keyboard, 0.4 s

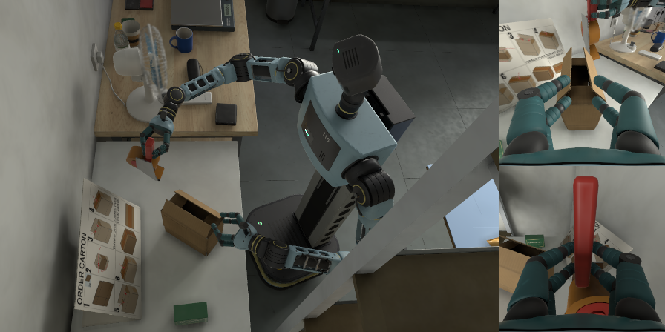R -211 1176 744, -28 17 -94, -95 -19 25, 15, tips 18 -14 130, 19 17 131, -19 16 131, -19 -15 130. L 35 1251 526, -78 32 54, 57 0 82, 32, tips 19 24 131, 19 -24 131, -19 -24 131, -19 24 131. Base. Camera 1489, 9 85 51, 99 -10 0

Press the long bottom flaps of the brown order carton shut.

R> a13 r25 s20 k10 e10 l8 x15 L> a37 f5 w24 k1 l1
